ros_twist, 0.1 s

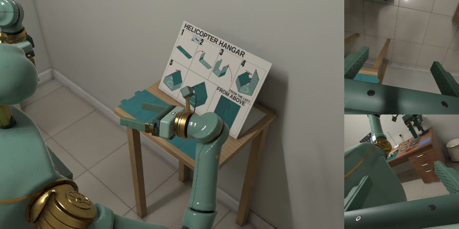R 399 -91 330, -42 91 -7, 86 37 -34, 110. L 299 369 275, 0 0 -100, 0 100 0, 110. Base. Camera -27 -702 1008, 49 54 -68, 74 -68 -1

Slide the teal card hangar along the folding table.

right_twist: {linear: {x: 0.000, y: 0.000, z: 0.000}, angular: {x: 0.00, y: 0.00, z: 0.00}}
right_gripper: {position: 0.110}
left_twist: {linear: {x: 0.000, y: 0.000, z: 0.000}, angular: {x: 0.00, y: 0.00, z: 0.00}}
left_gripper: {position: 0.110}
cmd_vel: {linear: {x: -0.026, y: 0.080}, angular: {z: 0.23}}
